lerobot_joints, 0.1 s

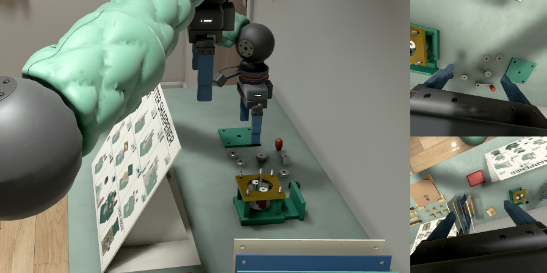R joints 100 37 -85 107 -79 99 -109, 722 -84 443, 0 0 -100, 0 100 0, 110. L joints 87 49 -102 85 89 -75 41, 875 381 119, 0 0 -100, -9 100 0, 107. Torso joints 741. Camera 646 -1041 845, 8 88 -46, 100 -8 2
{"right_j1.pos": 100.5, "right_j2.pos": 37.3, "right_j3.pos": -84.6, "right_j4.pos": 107.3, "right_j5.pos": -78.9, "right_j6.pos": 98.5, "right_j7.pos": -108.8, "right_grip.pos": 100, "left_j1.pos": 86.9, "left_j2.pos": 49.5, "left_j3.pos": -102.0, "left_j4.pos": 84.8, "left_j5.pos": 88.7, "left_j6.pos": -75.3, "left_j7.pos": 40.7, "left_grip.pos": 97, "t1.pos": 740.7}

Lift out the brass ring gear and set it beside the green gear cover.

{"right_j1.pos": 100.4, "right_j2.pos": 37.3, "right_j3.pos": -84.6, "right_j4.pos": 107.3, "right_j5.pos": -79.0, "right_j6.pos": 98.5, "right_j7.pos": -108.7, "right_grip.pos": 100, "left_j1.pos": 87.7, "left_j2.pos": 46.6, "left_j3.pos": -101.5, "left_j4.pos": 86.5, "left_j5.pos": 88.9, "left_j6.pos": -76.5, "left_j7.pos": 45.1, "left_grip.pos": 97, "t1.pos": 742.1}
